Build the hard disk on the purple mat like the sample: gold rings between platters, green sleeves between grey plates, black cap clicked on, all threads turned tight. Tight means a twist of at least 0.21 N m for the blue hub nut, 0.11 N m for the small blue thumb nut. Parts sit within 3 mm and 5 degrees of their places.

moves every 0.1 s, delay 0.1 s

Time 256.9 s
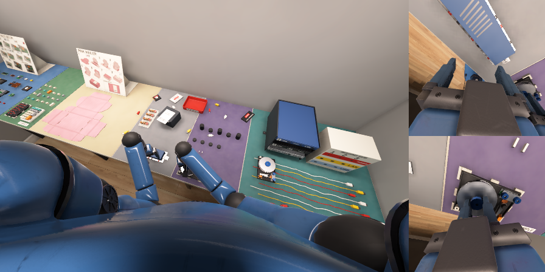C558 R475699319500600500599500511028e531647262 L419691327500600500594500535094e447653255

R500501500500558500500
R500501500500558500500
R500501500500558500500
R500501500500558500500
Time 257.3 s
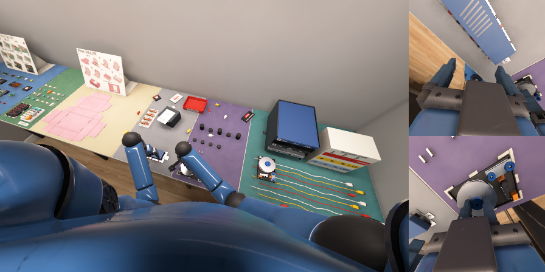C558 R475699319500600500572500431028e531647262 L419691327500600500594500535094e447653255

R500501500500557500500
R500501500500557500500
R500501500500558500500
R500501500500554500510
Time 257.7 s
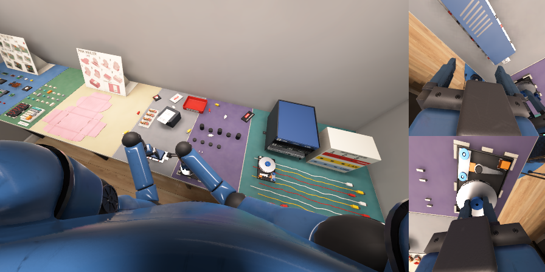C558 R475699319500600500483500401028e531647262 L419691327500600500594500535094e447653255

R500501500500534500507
hold
R500501500500502500500
hold
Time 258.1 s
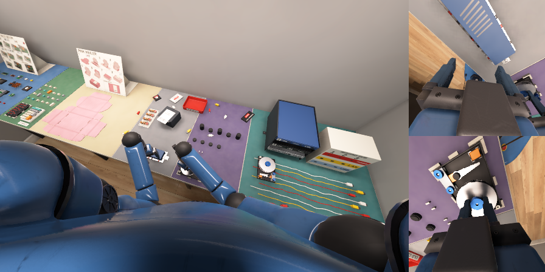C558 R475699319500600500445500416028e531647262 L419691327500600500594500535094e447653255

R500500500
R500499500500496500500
R500499499500476500500
R500499500500455500500
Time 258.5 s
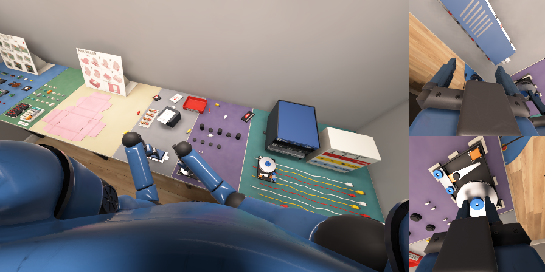C558 R476699319500600500447500415035e531647262 L419691327500600500594500535094e447653255

R500500500500446500500
R500500500500444500500
R500500500500444500500
R500500500500444500500
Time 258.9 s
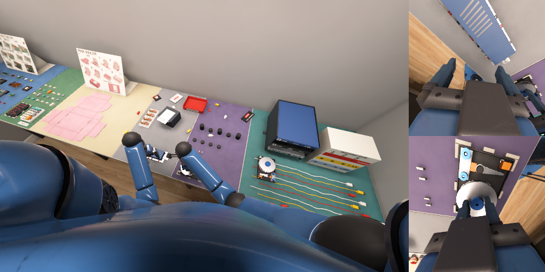C558 R476699319500600500519500402035e531647262 L419691327500600500594500535094e447653255

R500500500500444500500
R500499499500444500500
R500499499500444500500
R500500500500444500500
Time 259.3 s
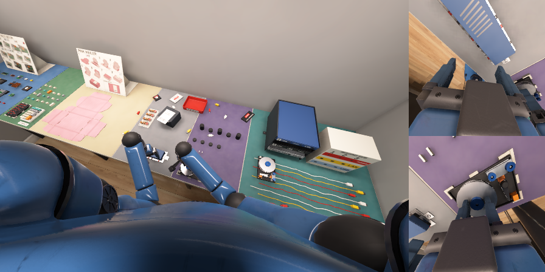C558 R475699319500600500586500449035e531647262 L419691327500600500594500535094e447653255

R500500500500444500500
R500500500500444500500
R500500500500445500500
R501500500500445500500
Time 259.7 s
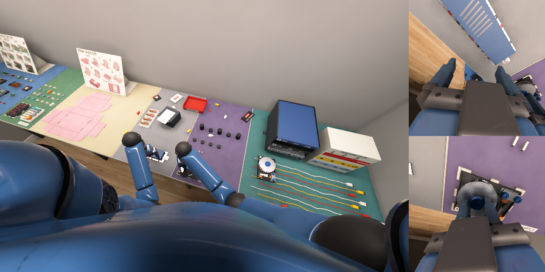C558 R475699319500600500595500530035e531647262 L419691327500600500594500535094e447653255

R500500500500444500500
R500500500500444500500
R500499500500444500500
R500499500500444500500
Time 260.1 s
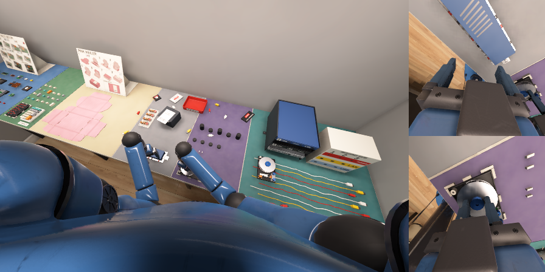C558 R475699319500600500541500591035e531647262 L419691327500600500594500535094e447653255

R500500500500444500500
R500500500500444500500
R500500500500444500500
R500500500500444500500
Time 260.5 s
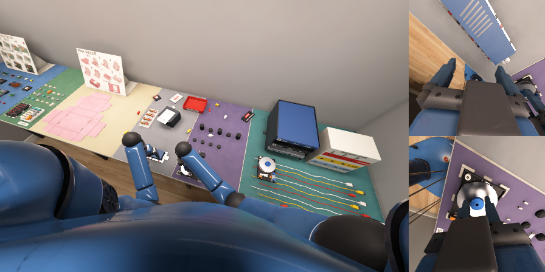C558 R476699319500600500458500591035e531647262 L419691327500600500594500535094e447653255

R500500500501444500500
R500499500501444500500
R500500499500444500500
R500500499500448500486
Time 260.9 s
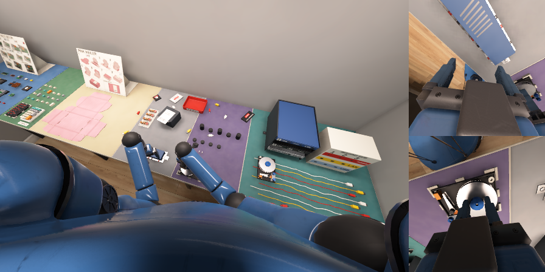C558 R475699319500600501404500529035e531647262 L419691327500600500594500535094e447653255

R500500500500468500500
R500499500500489500500
hold
R500499500500504500500
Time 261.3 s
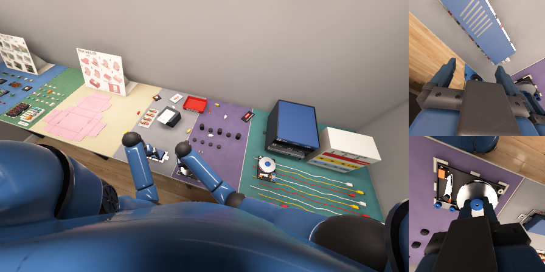C558 R475699319500600500402500480029e531647262 L419691327500600500594500535094e447653255

R500499500500524500500
R500499500500545500500
R500499500500554500490
R501499500500555500500
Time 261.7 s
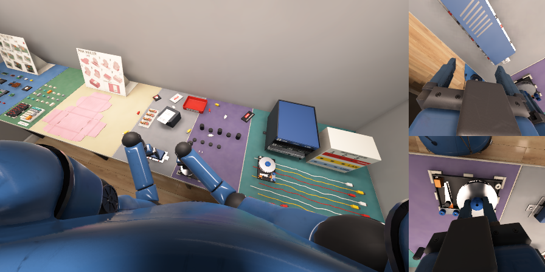C558 R475699319500600500401500514029e531647262 L419691327500600500594500535094e447653255

R501499500500556500500
R500499500500556500500
R500499500500556500500
R500499500500556500500
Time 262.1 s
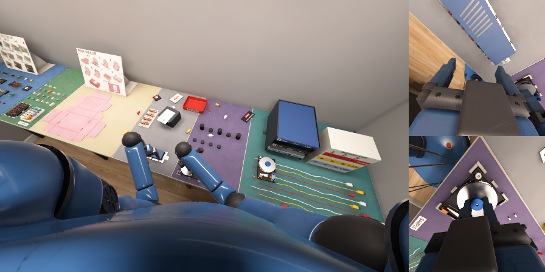C558 R476699319500600500445500583028e531647262 L419691327500600500594500535094e447653255

R500499500500556500500
R500499500500556500500
R500499500500556500500
R500499499500556500500
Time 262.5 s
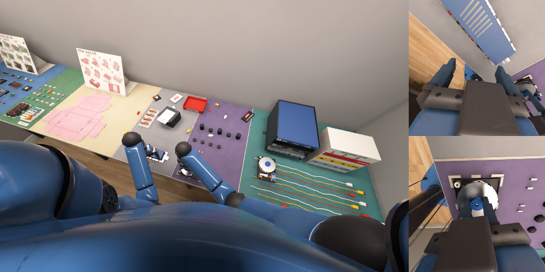C558 R475699319500600500526500597028e531647262 L419691327500600500594500535094e447653255

R500499499500556500500
R500499499500556500500
R500499500500556500500
R500499500500556500500
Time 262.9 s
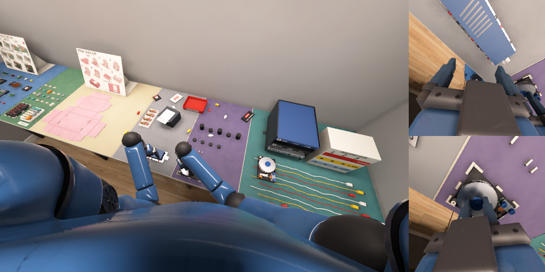C558 R475699319500600500589500545028e531647262 L419691327500600500594500535094e447653255

R500499500500556500500
R500499500500556500500
R500499500500556500500
R500499500500556500500
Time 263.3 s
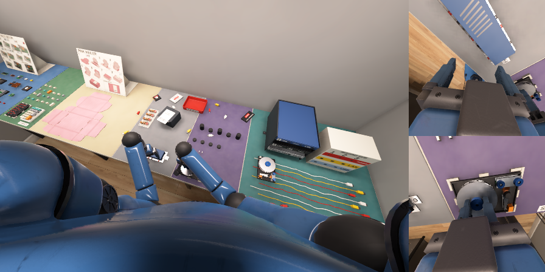C558 R476699319500600500593500463028e531647262 L419691327500600500594500535094e447653255

R500499500500556500500
R500499500500556500500
R500499500500556500500
R500499500500556500500
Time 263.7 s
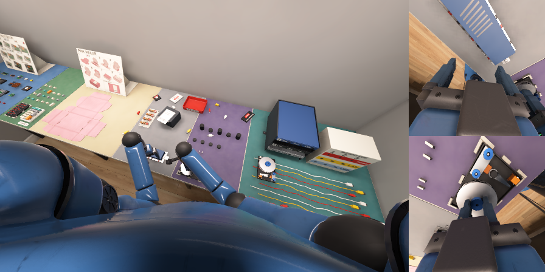C558 R476699319500600500534500406028e531647262 L419691327500600500594500535094e447653255

R500499500500556500500
R500499500500552500500
R500498500500532500500
R500498500500512500500
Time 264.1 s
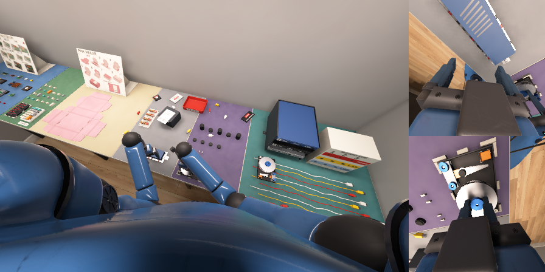C558 R476699319500600500449500414028e531647262 L419691327500600500594500535094e447653255

hold
hold
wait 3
R500497500
hold
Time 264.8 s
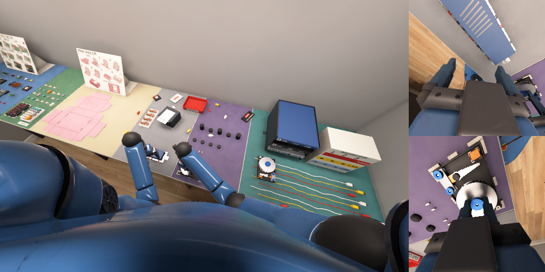C558 R476699319500600500445500417028e531647261 L419691327500600500594500535094e447653255

hold
hold
R500498500500500500510
R500498500500500500507
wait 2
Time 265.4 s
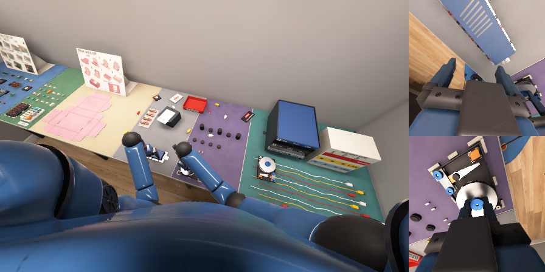C558 R475699319499600500445500417035e531647261 L419691327500600500594500535094e447653255

R500499499
hold
R500500500500487500500
R500500500500464500500
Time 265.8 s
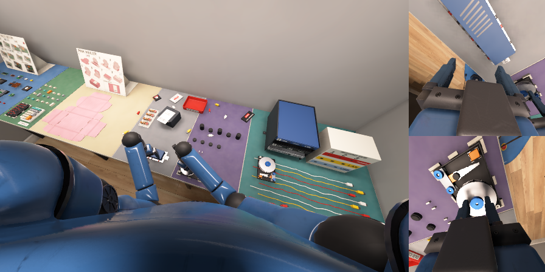C558 R475698319499600500451500413035e531647262 L419691327500600500594500535094e447653255

R500500499500449500500
R501500499500444500500
R501500500500443500500
R500500500500443500500
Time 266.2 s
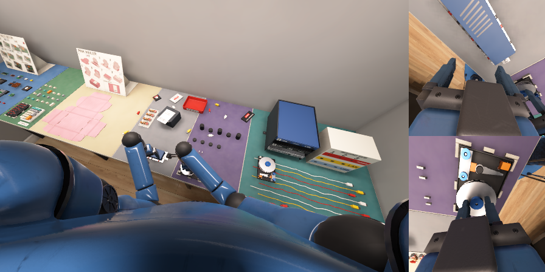C558 R476699319499600500520500402035e531647262 L419691327500600500594500535094e447653255

R500500500500444500500
R500500500500444500500
R500499500500443500500
R500499499500443500500
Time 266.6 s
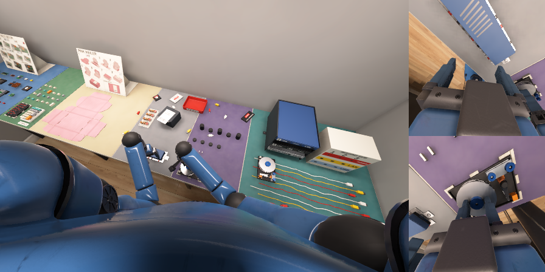C558 R475699319500600499592500460035e531647262 L419691327500600500594500535094e447653255

R500500499500443500500
R500500500500443500500
R500500500500444500500
R501500500500444500500
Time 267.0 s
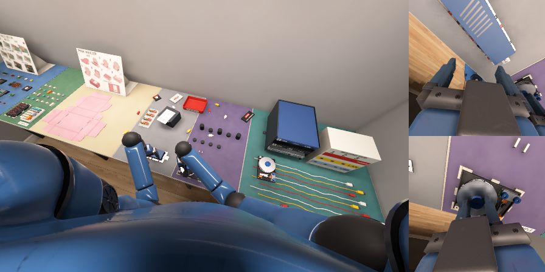C558 R475699319500600499590500543035e531647262 L419691327500600500594500535094e447653255

R501500500500443500500
R500500500500443500500
R500500500500443500500
R500499500500443500500
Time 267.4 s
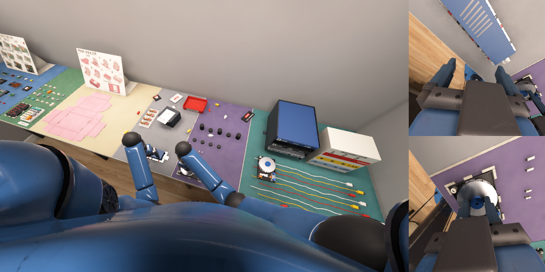C558 R476699319500600500536500593035e531647262 L419691327500600500594500535094e447653255

R500499500500444500500
R500500500500444500500
R500500500500443500500
R500500500500443500500
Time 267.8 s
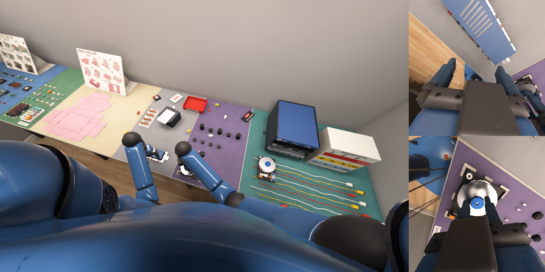C558 R476699319501600500454500589035e531647262 L419691327500600500594500535094e447653255

R500500499500456500486
R500500499500479500500
hold
hold
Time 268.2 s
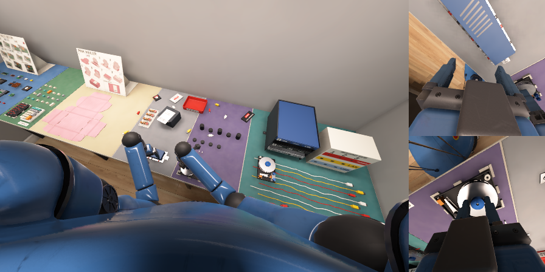C558 R475699319501600500416501554035e531647262 L419691327500600500594500535094e447653255

hold
hold
R500499500500513500500
R500499500500536500500
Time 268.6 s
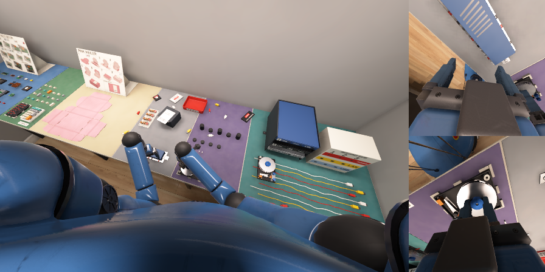C558 R475699319501600500421500561029e531647262 L419691327500600500594500535094e447653255

R500499500500551500490
R500499500500556500500
R500499500500557500500
R501499500500557500500
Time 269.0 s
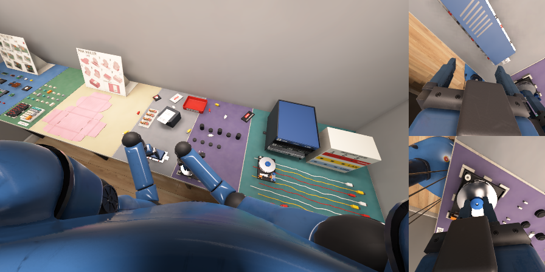C558 R475699319500600500479500598028e531647262 L419691327500600500594500535094e447653255

R501499500500557500500
R500499500500557500500
R500499499500556500500
R500499499500556500500
